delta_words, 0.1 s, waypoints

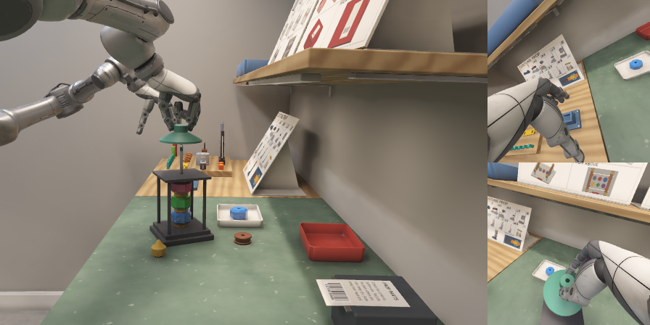R -143 90 959, -5 91 42, 99 0 12, 14, tips 15 29 134, 17 70 135, 7 47 70, -11 45 62. L -269 144 1322, 0 100 0, -92 0 -39, 104, tips 9 10 133, 25 -112 135, 6 -113 135, -11 -113 131. Base. Camera 360, 1 18 98, 100 -3 0

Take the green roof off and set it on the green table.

R left 10 up 24 away 21 tipaway 0 close 13t501518495i502482494m500500499r500500500 L right 0 tipaway 0 B500500500
